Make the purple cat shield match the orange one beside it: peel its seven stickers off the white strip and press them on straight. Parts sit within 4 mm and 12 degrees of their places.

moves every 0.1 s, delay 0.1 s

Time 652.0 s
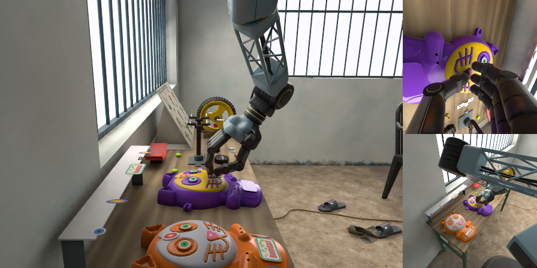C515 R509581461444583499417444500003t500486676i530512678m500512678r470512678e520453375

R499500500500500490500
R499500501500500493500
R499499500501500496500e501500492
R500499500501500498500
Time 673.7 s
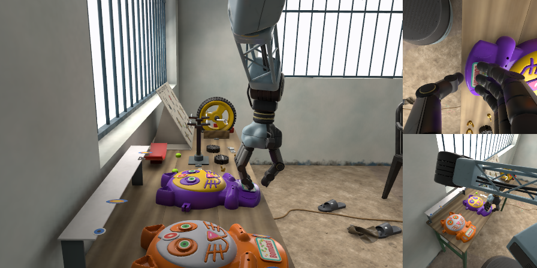C515 R540590461494600500400494500026t500474676i530523678m500523678r470523678e521461365

R502500500i500501500
R504498500e500500498
R505497500e500500497
R507498500e500501499
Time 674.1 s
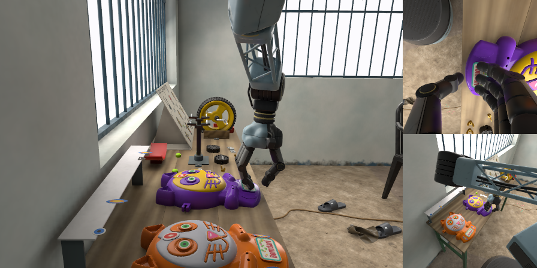C515 R541590461494600500400494500026t500474676i530523678m500523678r470523678e521461366

R507500500e500502501
R505504500
R501506500
R499507500
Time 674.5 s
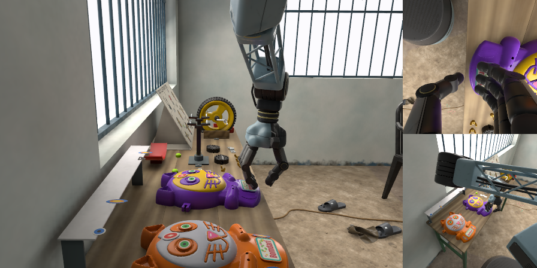C515 R543590461494600500400494500026t500474676i530524678m500523678r470523678e521462366

R499506500r500501500
R500506500
hold
Ri500501501m500502501r500503501
hold
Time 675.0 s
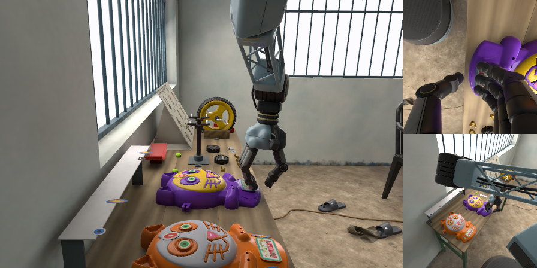C515 R543591461494600500400494500025t500474676i530523677m500522677r470521677e521462366

R500505500t500501500i500500501m500501501r500501501
R501498500500500502500t500505500i500497501m500497501r500498501
R501489500500500506500i500496501r500497501e499492503
R500476500499500511500t500505500i500495500m500495500r500496500e498484508
R497467500499499515500t500505500i500494500m500495500r500495500e498480512
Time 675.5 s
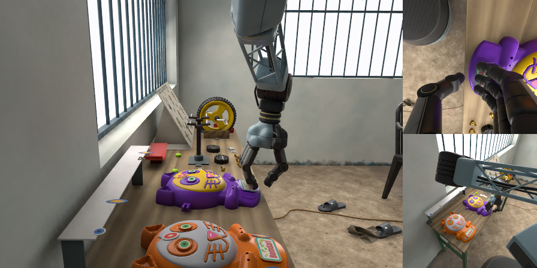C515 R543589461489599500401489500020t500477676i530521678m500520678r470521678e521461367

R488471501499499518500t500505500i500494500m500495500r500495500e497480514
R477478501499499519500t500505500i500495500m500495500r500495500
R469485501499500520500t500505500i500496500m500496500r500496500e498490517
R464489501499500520500t500504498i500497499m500497499r500498499e498494515
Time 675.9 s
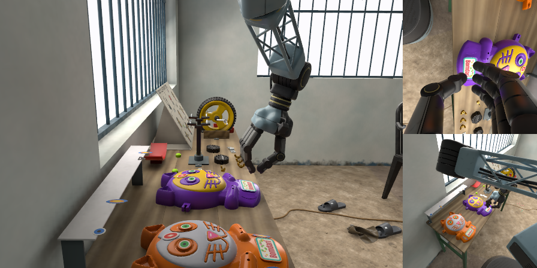C515 R537577461466594498406466499009t500482676i530514678m500515678r470515678e520453372

R462491501499499520500t500501500i500499500m500499500r500499500e498497516
R461491501499499520500t500502500i500498500m500499500r500499500e499499520
R462492501499499520500t500506498i500496499m500496499r500497499e499500521
R461491501499499521500t500499501i500501500m500499500r500499500e499503520
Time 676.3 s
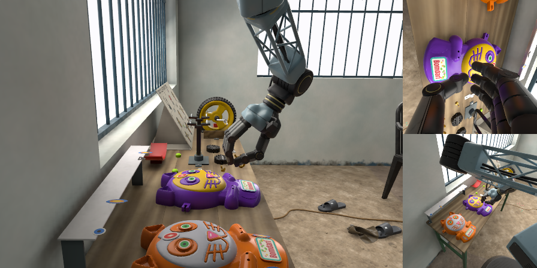C515 R521572462442581497419441499004t500485675i530512678m500513678r470513678e520451378

R461492501499499521500t500499501i500501500e499505520
R461491501499500520500m500502501r500501501
R461491501499500520500i500501500
R461492500499499521500m500501500e499510518
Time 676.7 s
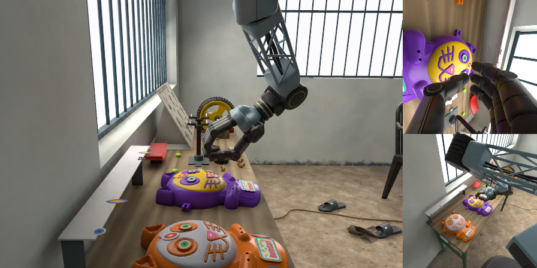C515 R504568462421561496439421499002t500486676i530512678m500511678r470512678e519451386

R461493501499499521500
R462493500499499520500
R464493501500500519500
R467493501500500517500e501512513
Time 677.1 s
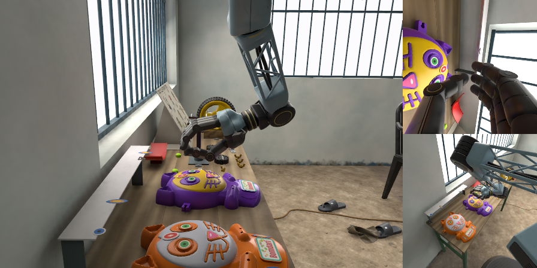C515 R487564462407537494463407499003t500486676i530512678m500512678r470512678e519455394

R472495500499499514500
R478496500499499511500
R486497500500500508500
R492498500500500505500
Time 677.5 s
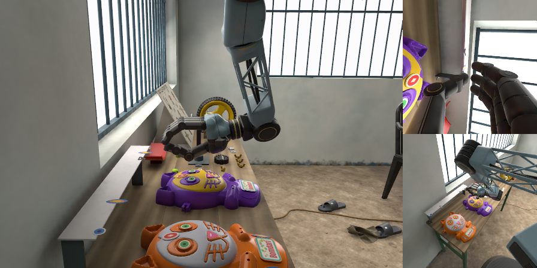C515 R475561463402517493483401499003t500486676i530512678m500512678r470512678e520459399

R496500499
R498500500500500501500
hold
hold
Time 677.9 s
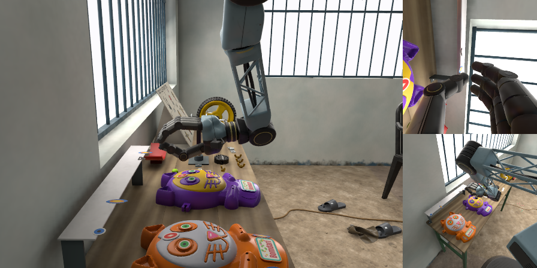C515 R473561462401512493488401499003t500486676i530512678m500512678r470512678e520460400

hold
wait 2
R497507500
R495514500
R493518500
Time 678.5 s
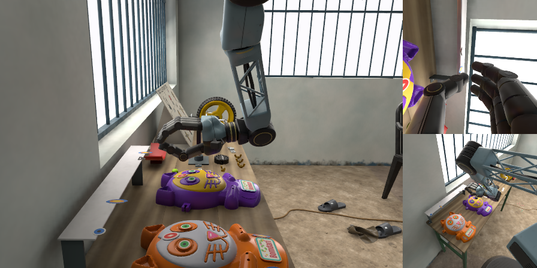C515 R472562462401512493488401499003t500486676i530512678m500512678r470512678e520461401

R492516500
R492512500
R492508499
R491504499e500505498
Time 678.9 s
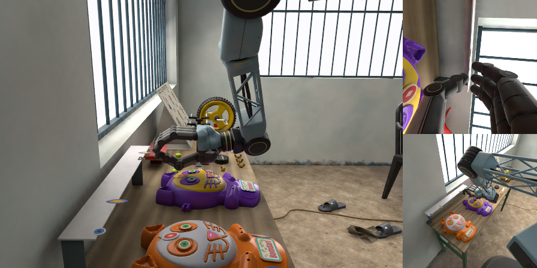C515 R469568462401512493488401499003t500486676i530512678m500512678r470512678e521466402

R492501499e500503497
R495499500
R498497500
R500498500
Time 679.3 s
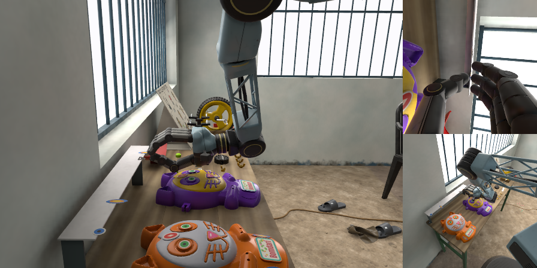C515 R466569462401512493488401499003t500486676i530512678m500512678r470512678e521467401

R500498500
R500498500
R500497500
R500497500
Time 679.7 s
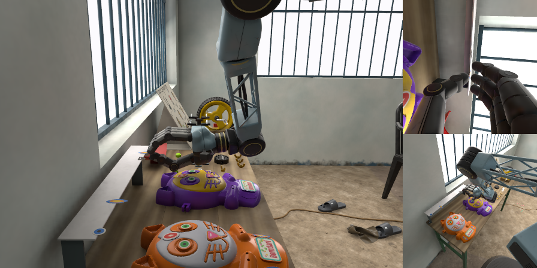C515 R465568462401512493488401499003t500486676i530512678m500512678r470512678e520466401

R501497500
R502496500
R503495500
R504493500
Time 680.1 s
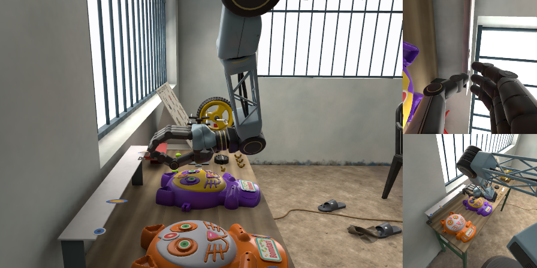C515 R466567462401512493488401499003t500486676i530512678m500512678r470512678e520465401

R506492501
R508490501
R511490501t500498500i500502500m500502500r500502500
R517494503499500499500t500495500i500505500m500505500r500505500
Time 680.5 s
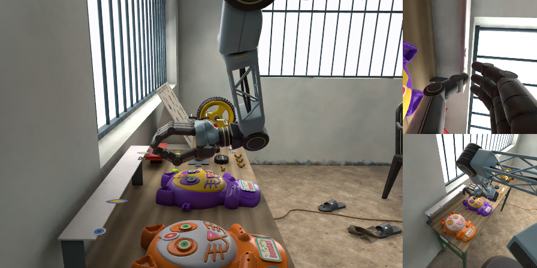C515 R468564462401513493487401499003t500486676i530512678m500512678r470512678e520462401

R525501505498500496500t500491500i500508500m500508500r500508500
R534504508498500494500t500489500i500510500m500510500r500510500e500502503
R542505509497500493500m500508500e501506506
R548506510497500491500t500495500e501505507
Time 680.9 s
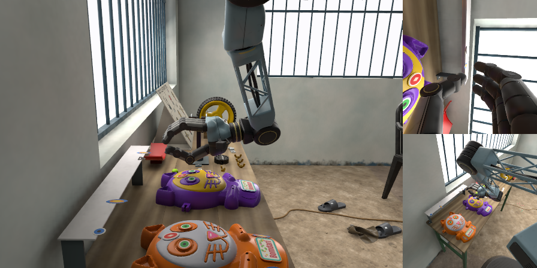C515 R479563464402517493482402501017t500479676i530519678m500519678r470519678e520461402

R551506512497500491500e502507511
R553508511497500491500i500501500e503511514
R552507511497500491500e503511514
R552507511496500490500e504511517
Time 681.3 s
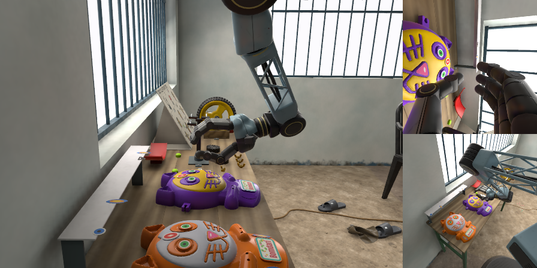C515 R500566469405530493470405505027t500474676i530524678m500524678r470524678e521464406

R552507512496500490500e506498532
R549507511497500491500e510482550
R543505510497500492500e514472557
R535504508497499493500e514478547
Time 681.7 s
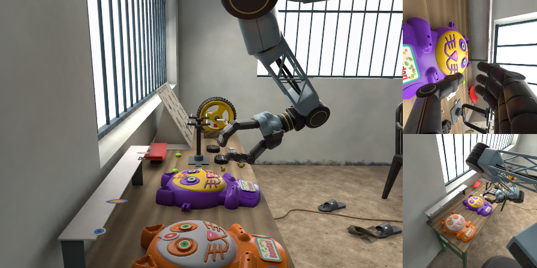C515 R522570473410542492457410510027t500474676i530524678m500524678r470524678e523463419

R527503506498499494500e512483535
R518503504499499496500e509488525
R510501502499499498500e506491517
R505500501e505491512
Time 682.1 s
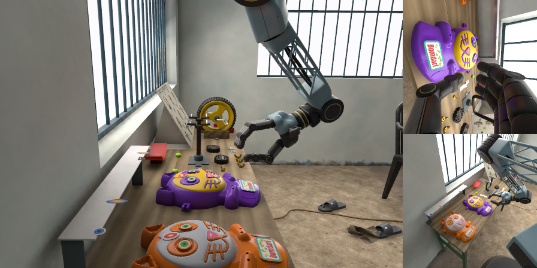C515 R534571476413549491451414513027t500474676i530524678m500524678r470524678e529455435

R503501501e504490511
R501500500500500499500e503493506
hold
hold
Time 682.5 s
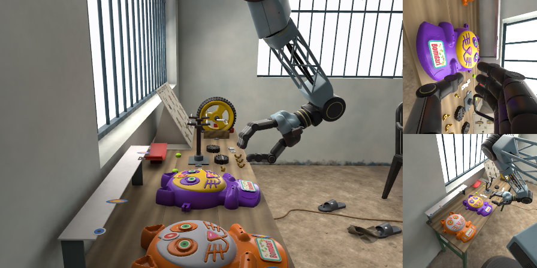C515 R535571476414549491450414513027t500474676i530524678m500524678r470524678e531452440

hold
hold
R495499499500500499500
R488497497501500498500
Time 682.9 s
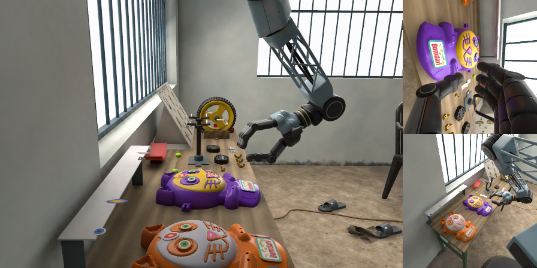C515 R535571476414550491449415513027t500474676i530524678m500524678r470524678e531452439

R479494494502500496500
R471492491502501494500
R461489489502501493500
R454488487503501491500e488463448
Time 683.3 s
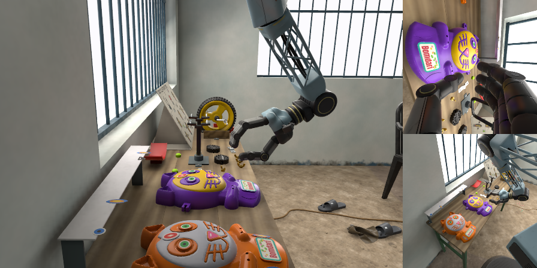C515 R527569474416554492445417511027t500474676i530524678m500524678r470524678e528444431

R451487486504502490500
R450486485504502490500
R450486486504502491500
R450486486504502491500e501468449
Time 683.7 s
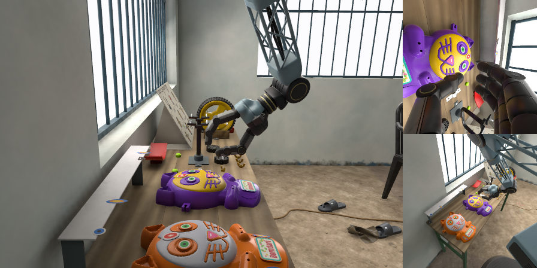C515 R507564468424565496435424509027t500474676i530524678m500524678r470524678e524429410

R450487485504502490500e503472451
R450487486504502490500e505475458
R454490490504502491500e505480468
R459495492503501491500e504487478
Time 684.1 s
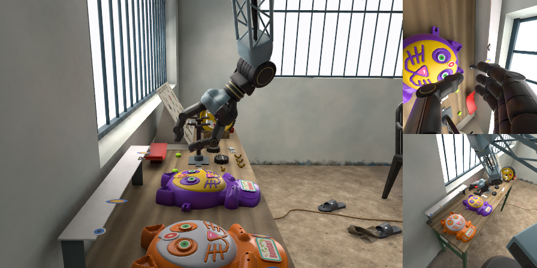C515 R486559463433574501426433507027t500474676i530524678m500524678r470524678e525417392

R464502495502501491500e502494488
R467507498501501491500e500500496
R473509500500500492500
R479509501500500493500
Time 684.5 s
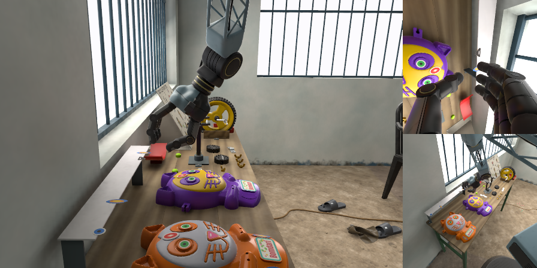C515 R470559460443582504418443507027t500474676i530524678m500524678r470524678e526414386

R486507501500500495500
R491504501
R496502501500500499500
hold
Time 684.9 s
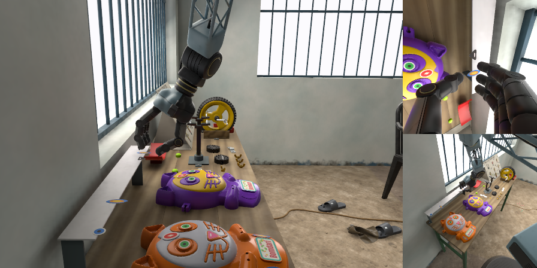C515 R463563461449586503414449507027t500474676i530524678m500524678r470524678e526415389

R500501500
hold
R500500500
hold
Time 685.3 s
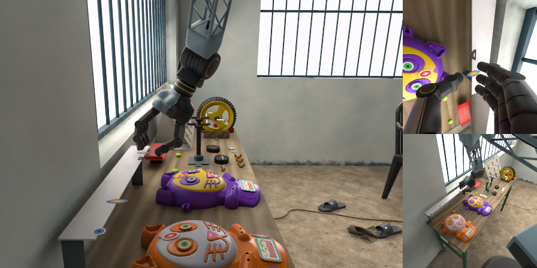C515 R463563461450586504414450507027t500474676i530524678m500524678r470524678e525416389

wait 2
R500503500
R499507500
R499508500
R499506500
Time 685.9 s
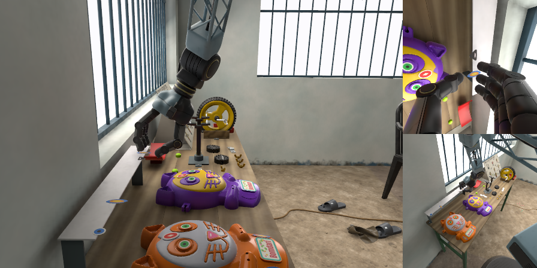C515 R463564461450586504414450507027t500474676i530524678m500524678r470524678e525417389

R500505500
R501505500
R501505500
R500504500
